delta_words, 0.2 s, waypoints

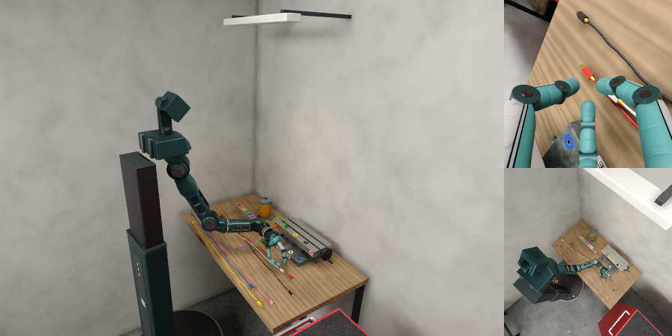R 173 1027 1302, 42 65 -64, -36 76 54, 24, tips 0 -20 152, 17 10 153, -17 10 152. Base. Camera 1940, 1 37 93, 100 -2 0

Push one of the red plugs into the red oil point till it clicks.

R right 2 down 9 near 4 tipaway 0 close 1t500500500i500500500m499500501
